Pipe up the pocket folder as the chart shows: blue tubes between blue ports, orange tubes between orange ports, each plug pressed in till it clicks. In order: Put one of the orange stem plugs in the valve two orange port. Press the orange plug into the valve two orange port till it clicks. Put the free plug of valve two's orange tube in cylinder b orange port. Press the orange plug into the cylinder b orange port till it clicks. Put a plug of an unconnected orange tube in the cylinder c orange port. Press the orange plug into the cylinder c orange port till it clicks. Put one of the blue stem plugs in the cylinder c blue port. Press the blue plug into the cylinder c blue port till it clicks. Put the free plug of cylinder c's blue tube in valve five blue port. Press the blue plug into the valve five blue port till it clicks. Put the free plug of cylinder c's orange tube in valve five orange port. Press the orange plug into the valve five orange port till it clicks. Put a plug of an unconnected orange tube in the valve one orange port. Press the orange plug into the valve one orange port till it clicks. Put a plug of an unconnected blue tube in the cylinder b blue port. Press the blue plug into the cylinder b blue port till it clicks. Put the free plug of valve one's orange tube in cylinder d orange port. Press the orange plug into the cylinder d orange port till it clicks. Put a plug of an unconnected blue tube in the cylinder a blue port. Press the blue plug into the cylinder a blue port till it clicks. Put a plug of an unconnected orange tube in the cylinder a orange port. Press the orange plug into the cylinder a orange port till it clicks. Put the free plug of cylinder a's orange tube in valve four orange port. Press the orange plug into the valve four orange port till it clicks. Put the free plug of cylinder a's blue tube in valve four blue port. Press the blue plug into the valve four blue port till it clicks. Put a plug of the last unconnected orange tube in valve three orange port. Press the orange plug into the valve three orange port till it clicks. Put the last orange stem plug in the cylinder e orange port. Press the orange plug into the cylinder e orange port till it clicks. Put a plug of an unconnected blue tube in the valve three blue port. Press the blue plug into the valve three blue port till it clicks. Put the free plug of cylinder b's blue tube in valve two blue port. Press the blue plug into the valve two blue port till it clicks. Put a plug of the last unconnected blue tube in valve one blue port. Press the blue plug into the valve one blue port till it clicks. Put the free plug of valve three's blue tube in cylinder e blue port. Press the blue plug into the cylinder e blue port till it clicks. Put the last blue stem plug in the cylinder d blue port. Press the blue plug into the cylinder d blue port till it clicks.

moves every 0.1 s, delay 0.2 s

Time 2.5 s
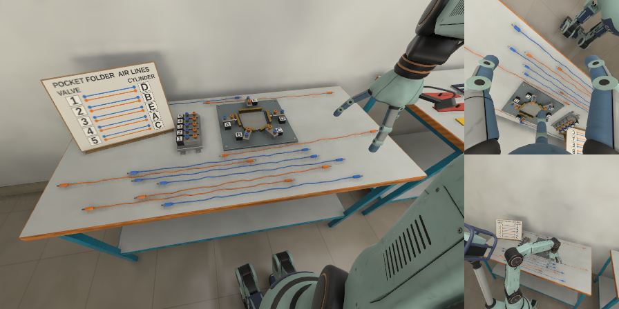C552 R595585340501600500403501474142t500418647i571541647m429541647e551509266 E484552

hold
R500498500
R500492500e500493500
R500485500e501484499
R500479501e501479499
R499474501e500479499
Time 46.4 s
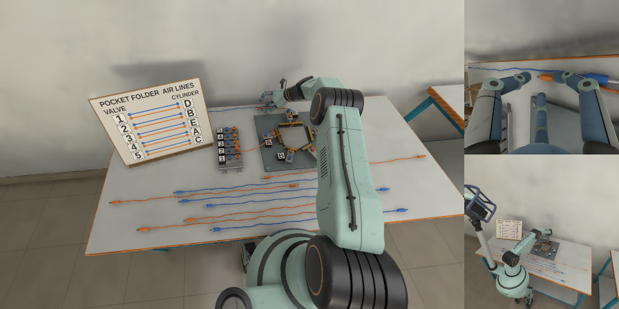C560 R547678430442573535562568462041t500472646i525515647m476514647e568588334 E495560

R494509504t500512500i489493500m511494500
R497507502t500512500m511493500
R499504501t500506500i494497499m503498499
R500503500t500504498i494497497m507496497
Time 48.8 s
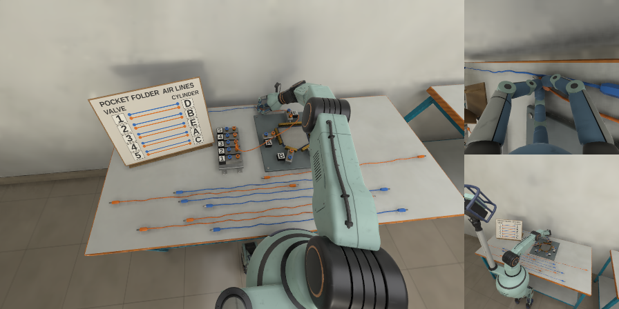C560 R543684432441573535563568462002t500494642i510502644m490502645e566596335 E495560

R501488500500499499500
R505476500499499498500
R519467499498500495500
R533464497497500491500
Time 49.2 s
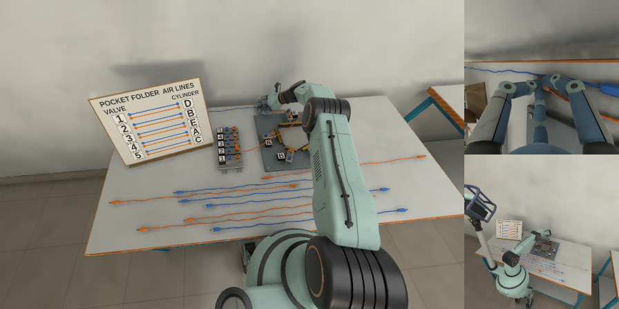C560 R543683432442573534563568463002t500494642i510502644m490502645e566595335 E495560

R544466497495500488500
R551472497493500485500
R555476497493500483500
R556477496492499481500
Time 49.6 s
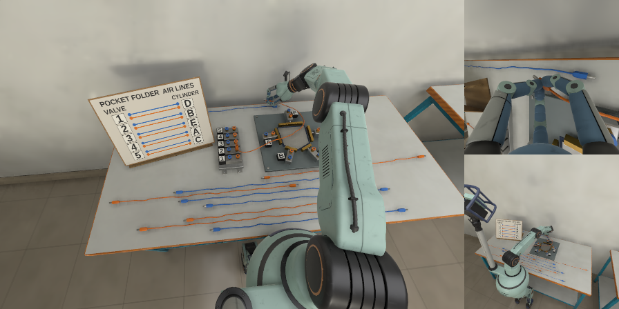C560 R556668431451581531571558460002t500494642i510502644m490502645e569582333 E495560

R555479492492499480500
R553481486492500479500
R550482475491500478500
R543485464490500477500
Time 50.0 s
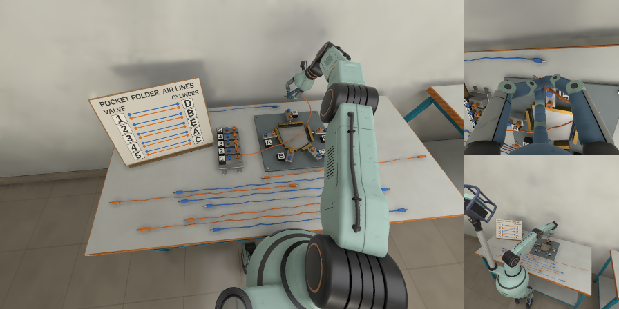C560 R581658428474594520583532455002t500494642i510502644m490502645e574583332 E495560

R531489454490500477500
R518493446490500476500
R501495442491500477500
R486495442491499477500
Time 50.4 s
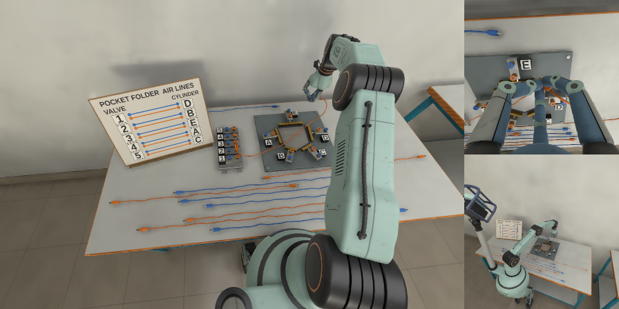C560 R600652412506600507588497452002t500494642i510502644m490502645e573564328 E495560

R473495445490499478500
R464495449490500479500m519494489
R460497452491500480500
R459499453492500481500
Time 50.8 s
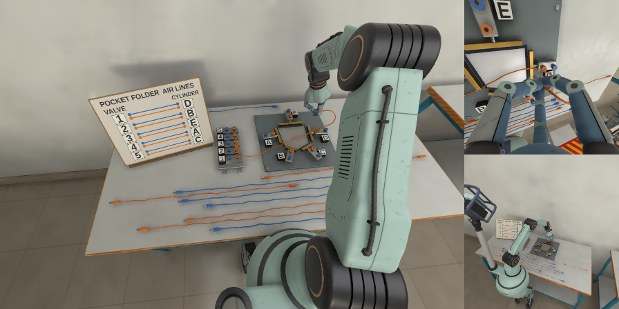C560 R596649387539592494582463456002t500494642i510502644m490502645e560544319 E495560

R457503452492500483500
R459508455493501486500
R468519464494501489500
R478530475496500492500
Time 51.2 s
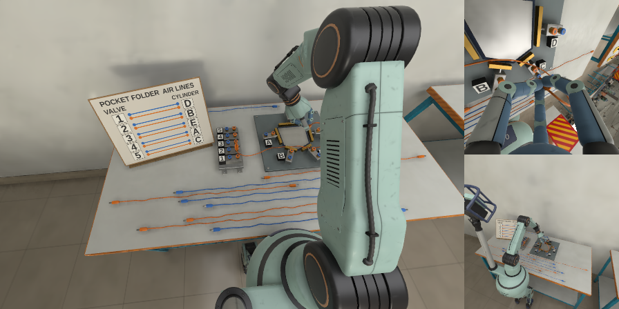C560 R579648367562577484568437462002t500494642i510502644m490501645e545538315 E495560

R488532486497500495500
R495527494
R498516498
hold
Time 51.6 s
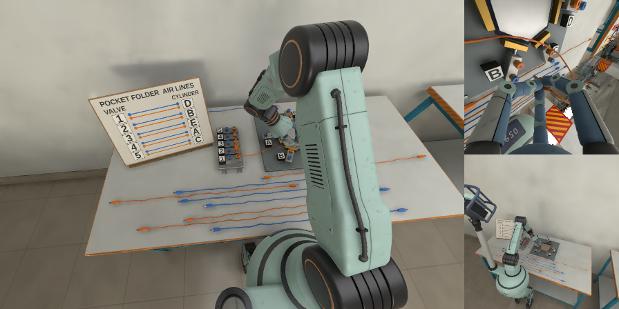C560 R569658355572567480559427466002t500494642i510502644m490501645e535545319 E495560

R500501500
hold
R500501501
R497505504501500499500
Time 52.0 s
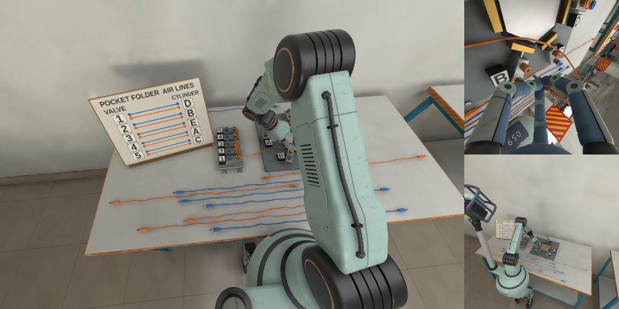C560 R568662355572567479559426466002t500494642i510502644m490501645e534548321 E495560

R495509506
R497508503500500499500
R501505499
R503504497
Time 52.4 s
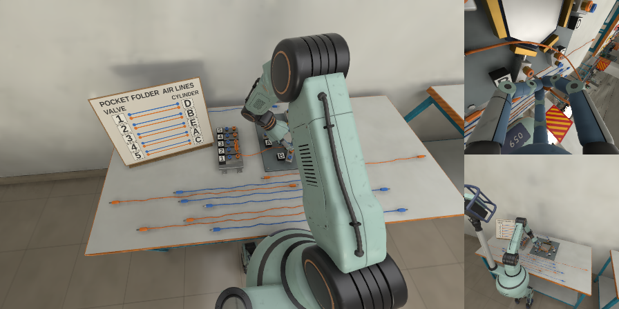C560 R567665356572566480558426466002t500494642i510502644m490501645e533551322 E495560

R503503497
R500502499m519495488
R498502502
R499503501
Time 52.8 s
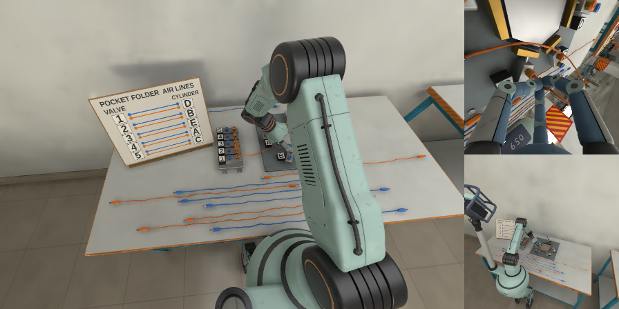C560 R568666356572566479558426466002t500494642i510502644m490501645e533552323 E495560

R500504500m518493489
R501505500m518493488
R500506500
R500505500
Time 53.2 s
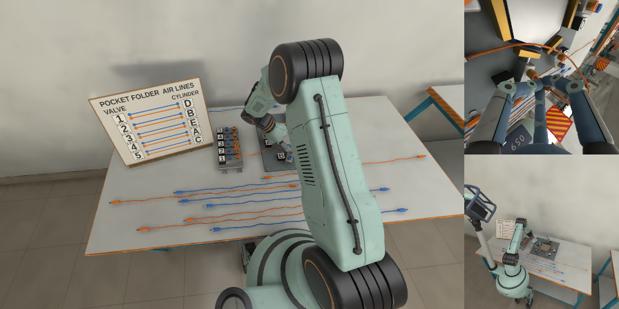C560 R567667356573566479558426466001t500495642i510502644m490502645e533553323 E495560

hold
hold
R500503500
R500504500t500508496i480492487m521491486
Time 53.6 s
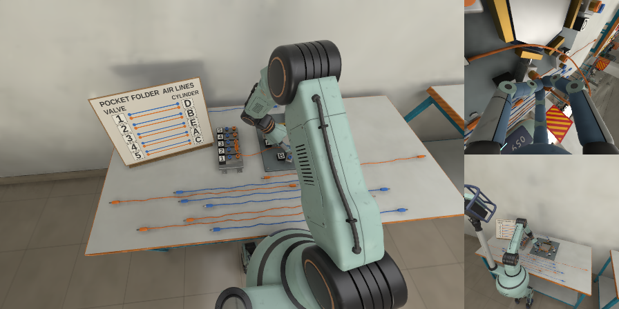C560 R567669356573566479557426466001t500495642i510502644m490502645e533554324 E495560

R501503500501500503500t500503498i485495491m515494490
R501500500503500507500t500494502i496501498m504500497
R503495500505500518500t500487505i504506502m495505501
R504490499507500529500i506507503m494506502
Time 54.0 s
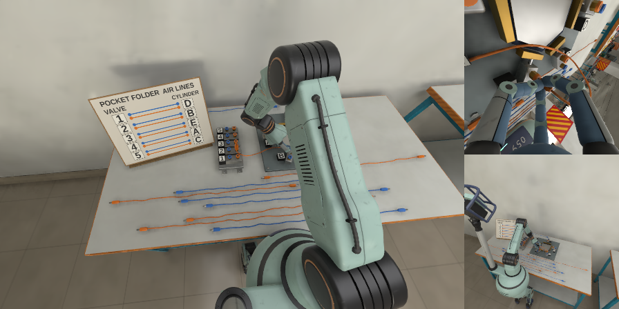C560 R567669356572567480558427465001t500496642i510503644m490503645e533553323 E495560

R507485497509500536500m494506502
R508484496509500539500t500499501i503505502m497504502
R509486497509500536500m500500501
R509488500509501531500t500505500i495497500m504497500
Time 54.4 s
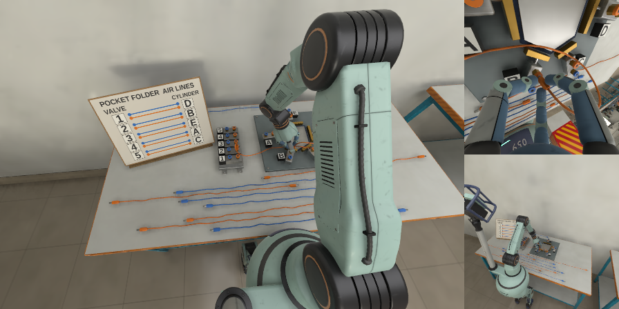C560 R568666355542590488581457459018t500484646i515508647m485508646e545537314 E495560

R505493501505501518500t500505500m505497499
R502498501502500506500t500505500i494496499m505497499
Rt500505500i494496499m505497500
Rt500505500i495497499
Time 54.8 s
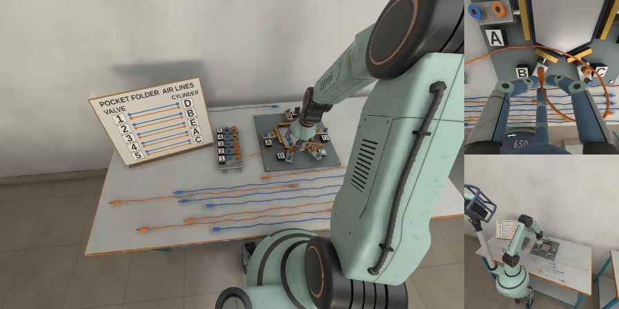C560 R570662355501600500590499456013t500487646i513508647m487507647e559528305 E495560

Rt500505500i495497500m504498500
Rt500505500i496497500m505497500
Rt500505500i495497500m505497500
Rt500506499i494496499m506497499
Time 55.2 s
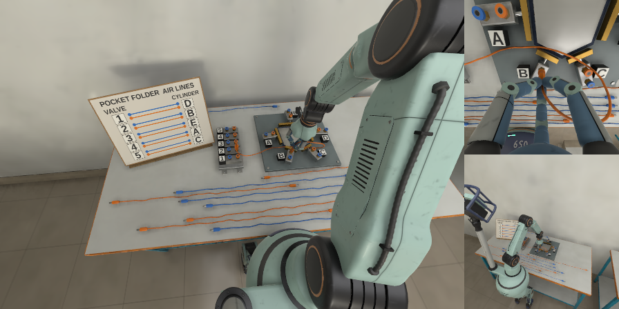C560 R570662355500600500590500456002t500492647i508505647m491505647e560528305 E495560

Rt500507496i491495495m509495495
Rt500518489i478487484m522487484
Rt500527482i468482472m533481473
Rt500530479i466481468m535479468
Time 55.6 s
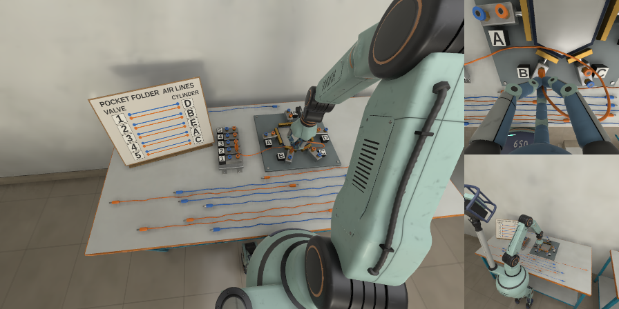C560 R570661355500600500590500456000t500493648i506503648m492505648e560528305 E495560

R499505500i467481469m535479469
R498509500t500529480
R499511500
R500513500
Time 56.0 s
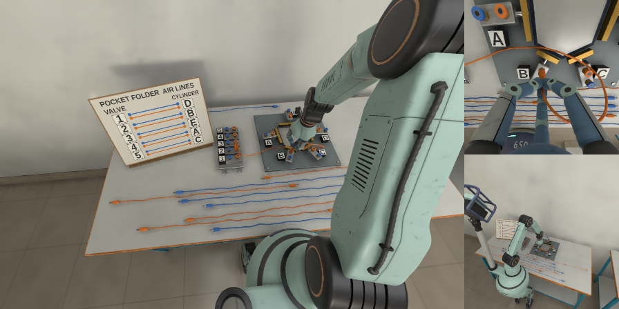C560 R570662355500600500590500456000t500494647i503503647m492506648e560528306 E495560

R500510500
Ri469481471
hold
hold
R500503499t500525483i473483475m531481473
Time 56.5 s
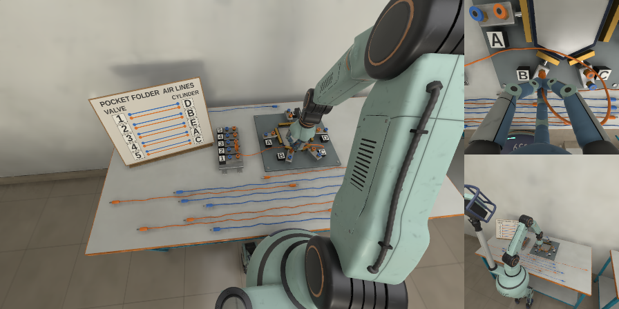C560 R570664356500600501590500456000t500494647i503503647m492506648e560529307 E495560

R500497499t500507493i491493490m513491488
R500493500t500485499i513506499m491504498
R500489500t500477500i521511500m483509499
R500478500t500476500i523513501m481511500
R500471499t500487500i516509501m486508501
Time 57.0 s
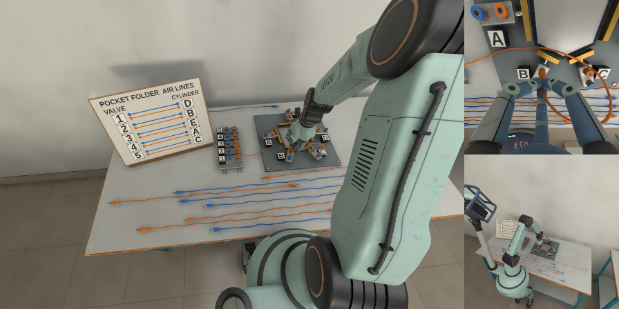C560 R570662355500600500590500456000t500492646i505503645m491505646e560528305 E495560

R500468500t500497500i506503501m495503501
R499468499
R495471492500500502500i499499500
R490479483501500504500
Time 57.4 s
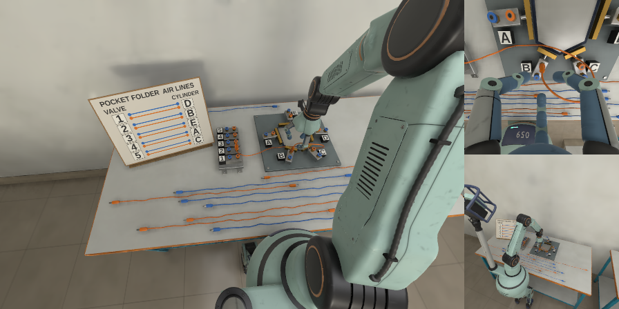C560 R570651355500600501590500456044t500470646i526515646m474515647e559522298 E495560

R483494471504500511500
R479509462507501517500
R482516464509502518500
R485518471508501517500
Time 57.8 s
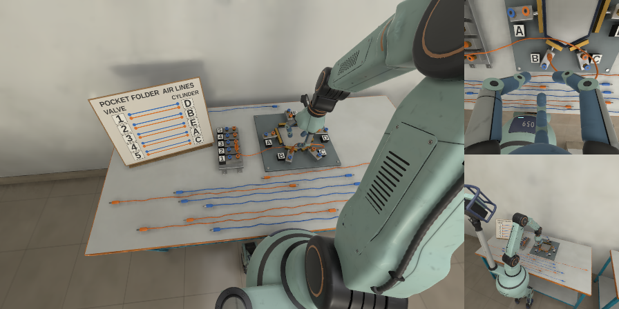C560 R565642348492600504590509457042t500471647i525514646m475514647e558515288 E495560

R487519475507501516500
R488521478507501516500
R489524478508501517500
R489530479509501518500
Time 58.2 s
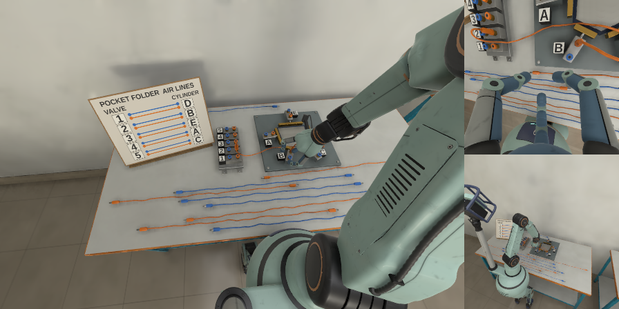C560 R556650334467593516583537458042t500471647i525514646m475514647e562514285 E495560

R488538482510501518500
R488544486509501516500
R489542493506501510500
R490535499503500504500
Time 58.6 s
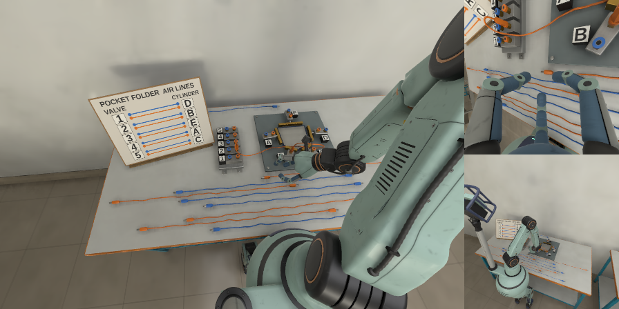C560 R550663325445578529569562463042t500471647i525514646m475514647e576527300 E495560

R493520500
hold
R500500500
hold
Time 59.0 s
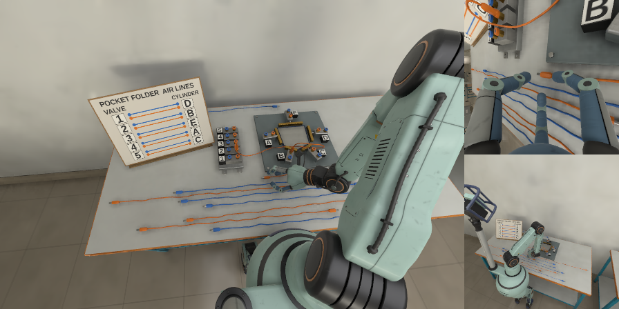C560 R545677324438571533563570466042t500471647i525514646m475514647e585546313 E495560

R499500501
R494504503500500501500
R488509506
R487511506500499500500
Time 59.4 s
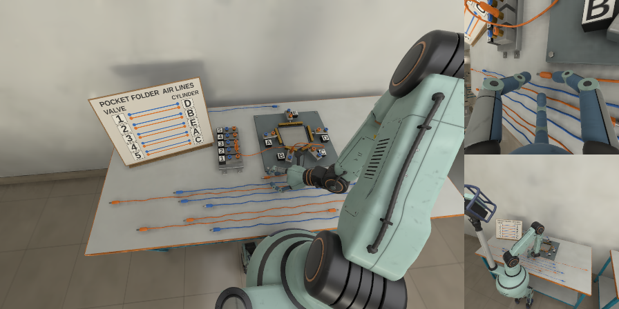C560 R545677324438571533563570466042t500471647i525514646m475514647e585546313 E495560

R490510505t500506500i495498500m506496499
R494509503t500512500i490495500m512493499
R497507502t500512500i490495500
R499504501i490494500m509495500
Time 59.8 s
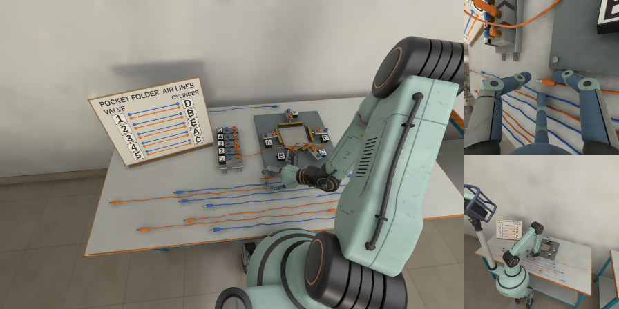C560 R540681326437571533563571467040t500472647i525514646m476514647e581551318 E495560

R499502500t500506500i496497500m504498500
R500502499i495497500m500501500
R500502500t500503499i496499498m504499498
Rt500504497i493498496m507497496
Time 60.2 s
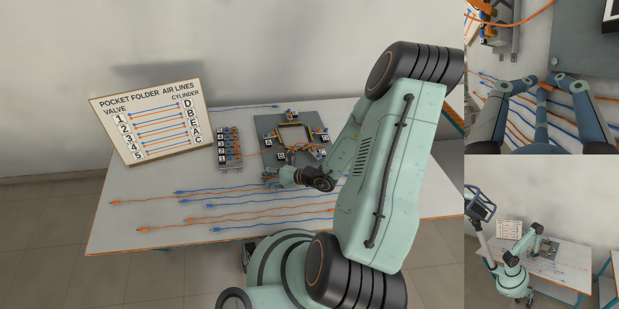C560 R539683327437571533562571467016t500485647i515508647m486507647e580553320 E495560

Rt500500499i497500500m503499500
Rt500499501i497501501m503500501
hold
hold
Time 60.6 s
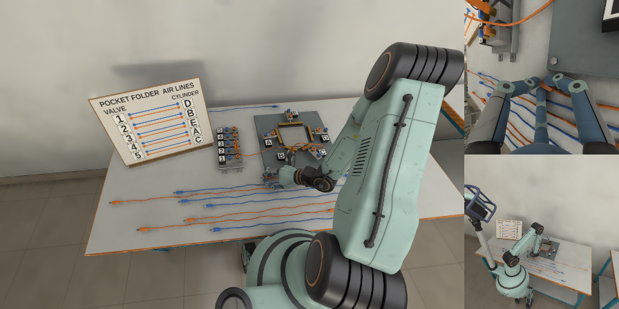C560 R539684327437571533563571467010t500489645i513506646m488506646e581553320 E495560

Ri497502500m503501500
hold
Ri496502499m503502499
hold
R501500500m504502499
R502499499t500501500i496501499m504501499
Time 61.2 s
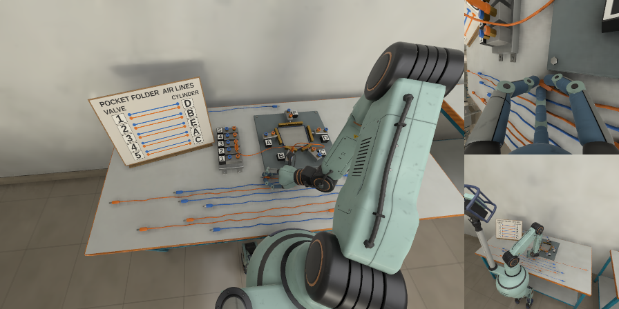C560 R539684327437571533562571467011t500487647i513506647m488506647e581553320 E495560

Rt500505498i491497496m509497496
R501501500t500506497i491496495m510496495
Ri491495495
R500501500i492497496
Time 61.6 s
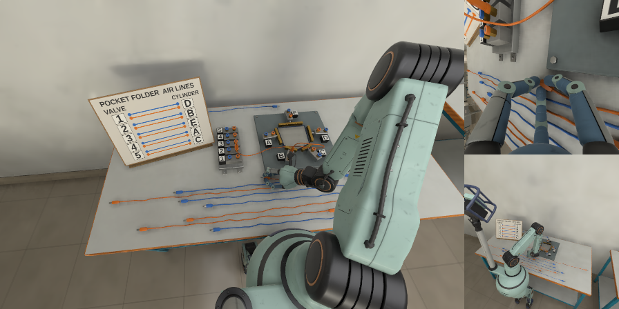C560 R540684327437571533563571467008t500489646i511506647m488505647e581553320 E495560

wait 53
Rt500499500i493499497m507499497
R500499500t500495502i498502499m501502499
R500498500t500489502i504505500m495505500
R500498500t500488503i507507501m493506501
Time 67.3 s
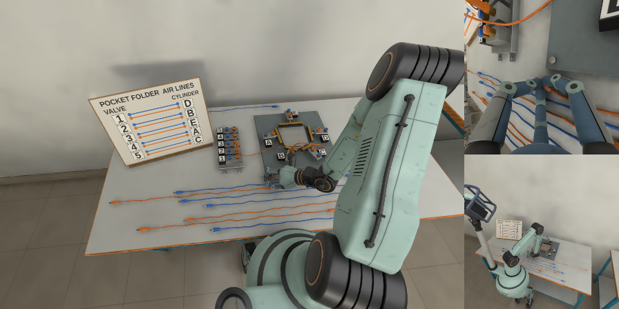C560 R540684327437571533563571467004t500492644i511503646m489504646e581553320 E495560

R502499500t500491501i508506501m493506501
R504500500t500504501i498499501m503499501
Rt500506500i496498500m504498500
R501501499
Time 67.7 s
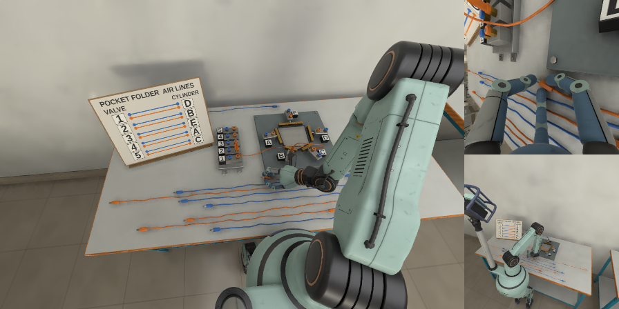C560 R540683327437571533563571467022t500481647i516509646m484509647e582553319 E495560

R500502499t500502499i498499499
R500503500t500505497i493496496m507496496
Rt500506497i492496496m509496496
hold
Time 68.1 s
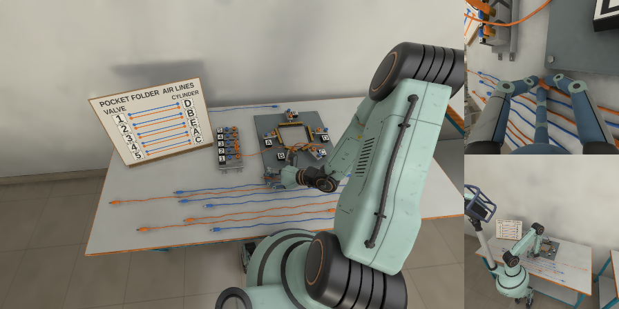C560 R541684326437571533562571467013t500486647i513507647m487507647e582553319 E495560

Rt500502499m507498497
hold
hold
Ri494499498
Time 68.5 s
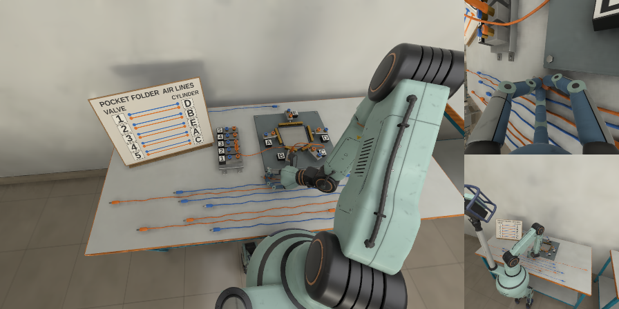C560 R541684326437571533563571467006t500492644i512504645m489504646e583554319 E495560

hold
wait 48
R499496500
R499491500
R500487500i494499497
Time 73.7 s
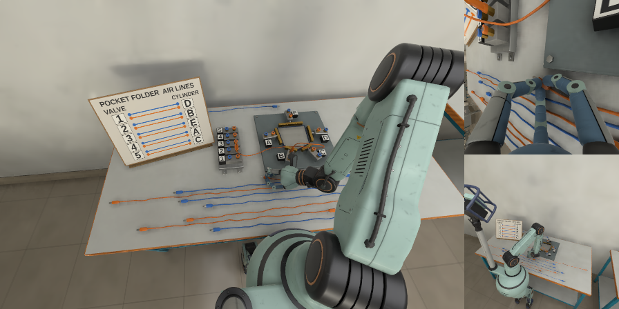C560 R541684326437571533562571467005t500492644i511504645m489504645e582554319 E495560

R500486500t500501500i493499497m507498497
R500490500t500502499i492498496m508498496
Rt500503499i491497496m509497496
Rt500503499i490497495m510497495
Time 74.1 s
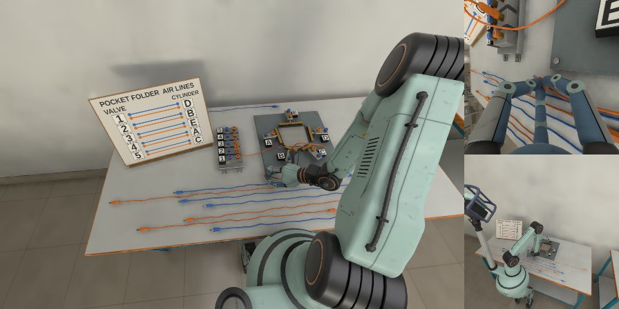C560 R541679327437571533563571467004t500492644i511504645m489504645e581548317 E495560

Rt500504498i489496494m511496494
Rt500501500i493499497m508498496
Rt500496502i498502500m502501499
R501496500t500501500i493498497m508498496
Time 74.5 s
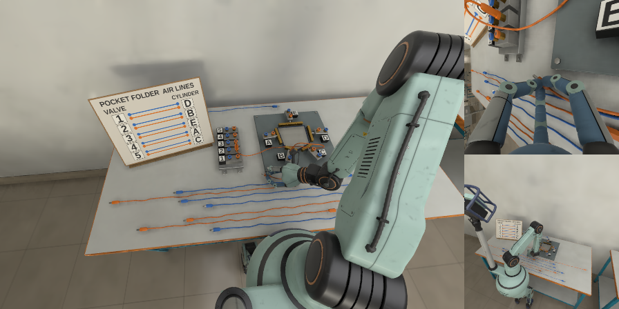C560 R541678326437571533563571467002t500494643i510503645m490503645e581547316 E495560

R504484501499501499500t500507496i485494491m516494491
R509473501496502496500t500509495i484493490m517493490
R509478501495503495500t500509495i483493490m518492489
R504491500497502497500t500509495i482493489m519492488
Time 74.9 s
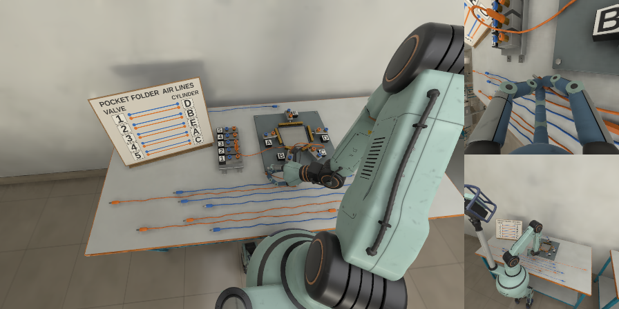C560 R542674327439572532563569465002t500494643i510503645m490503645e580543313 E495560

R501499501
hold
hold
hold
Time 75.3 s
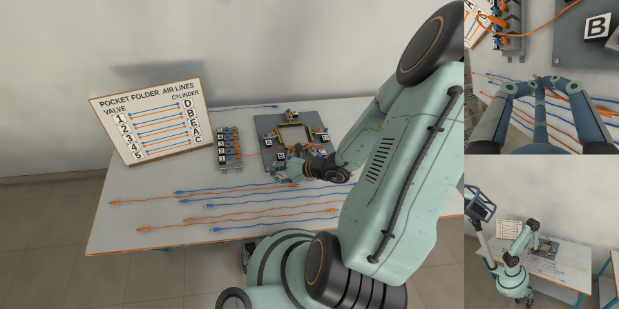C560 R544670327442576531565565461001t500495643i510503645m490502645e577535308 E495560

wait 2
R509491500499501499500
R519481500497502497500
R525477500491504492500
R527479501485507486500
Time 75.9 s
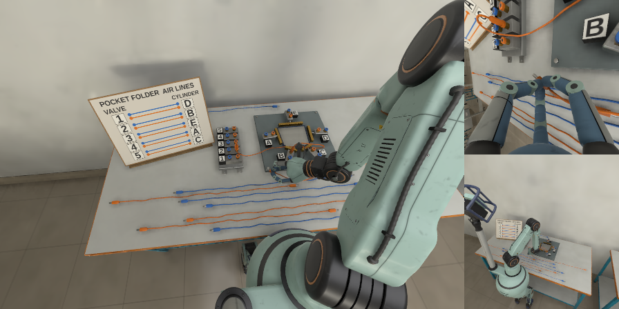C560 R546668327443576531565565460001t500495643i510503645m490502645e577533306 E495560

R525483502484508484500
R522488502484508485500
R520492502485508486500
R517495502487507486500
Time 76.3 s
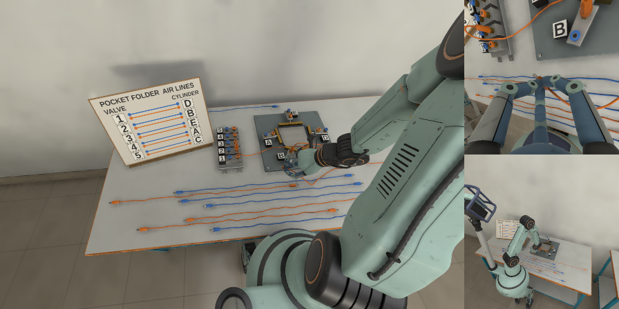C560 R558659327459589520570545444001t500495643i510503645m490502645e570520293 E495560

R516497502487506487500
R517498503486507487500
R519499503485508485500
R521499503483509483500
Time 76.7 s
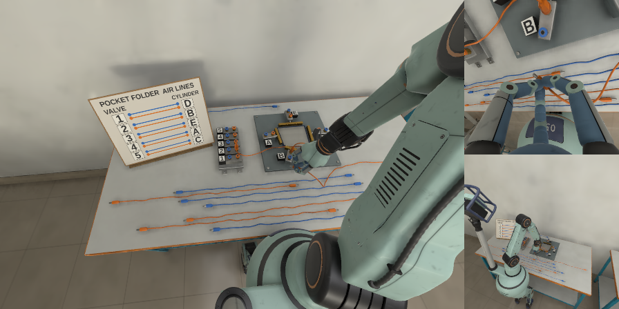C560 R567657327479598503569517430001t500495643i510503645m490502645e565517290 E495560

R524500504481510481500
R526502506480511480500
R528503508479511479500
R529504509478511479500
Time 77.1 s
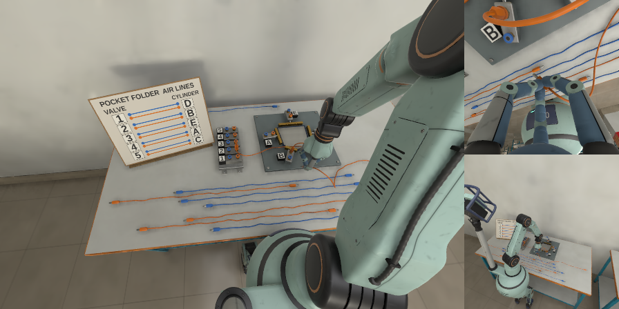C560 R577656328501598479559483421001t500495643i510503645m490502645e562521296 E495560

R529505513479510479500
R528506520479510479500
R520506535483509483500i482492489
R509506548488506488500
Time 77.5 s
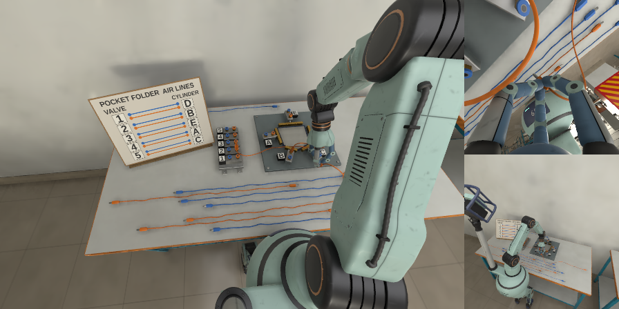C560 R590657331523582448535443425001t500495643i510503645m490502645e563536312 E495560

R500504550493503494500
R495503544
R495507533
R496512521
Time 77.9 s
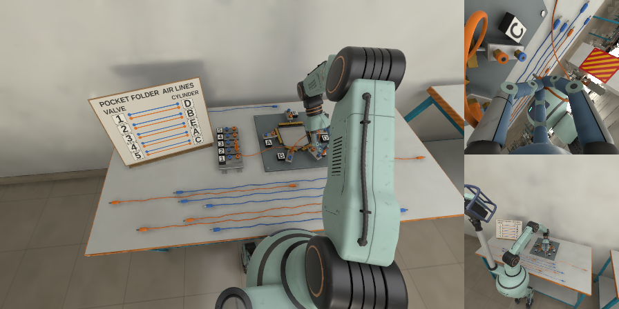C560 R596659349531566431515425436001t500495643i510503645m490502645e564560327 E495560

R498510510
hold
hold
hold
